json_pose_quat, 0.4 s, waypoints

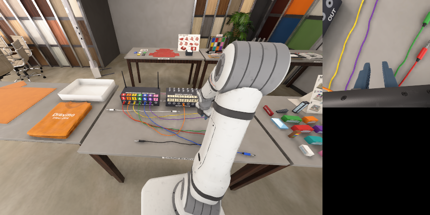R 474 -225 934, 13 -30 -94, -92 -40 0, 24. Base. Camera 6 139 1490, 73 -10 -68, -13 -99 0
{"arm": {"position": [0.474, -0.225, 0.934], "rotation": [0.092, 0.824, -0.542, 0.141], "gripper": 0.024}, "base": [0.000, 0.000, 0.000]}

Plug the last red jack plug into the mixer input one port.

{"arm": {"position": [0.397, -0.266, 0.931], "rotation": [0.127, 0.677, -0.716, 0.117]}}
